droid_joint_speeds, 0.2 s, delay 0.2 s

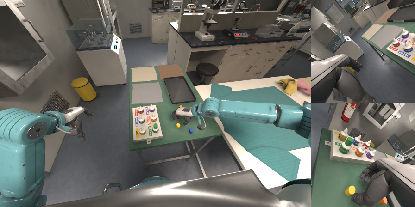R joints 61 60 -90 110 54 -33 15, 423 -201 873, -1 1 -100, 69 73 0, 44, tips 15 17 125, 21 76 126, 4 77 126. L joints 13 26 -3 144 22 -110 24, 379 254 1020, 0 0 -100, -100 0 0, 96, tips 15 12 123, 21 -106 124, 4 -106 125. Torso joints 373. Base. Head -8 50. Camera 123 -11 1425, 64 -9 -77, -14 -99 0

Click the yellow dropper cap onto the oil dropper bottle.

[-0.14, -0.11, -0.02, -0.23, -0.08, 0.16, -0.03, 0.54, 0.000, 0.000, 0.000, 0.000, 0.000, 0.000, 0.000, 0.000, 0.000, 0.00, 0.00, 0.00, 0.00, 0.00, 0.00, 0.00, 0.00, 0.000, 0.000, 0.000, 0.000, 0.000, 0.000, 0.000, 0.000, 0.000, 0.000, 0.000, 0.000, 0.00, 0.00, 0.00]
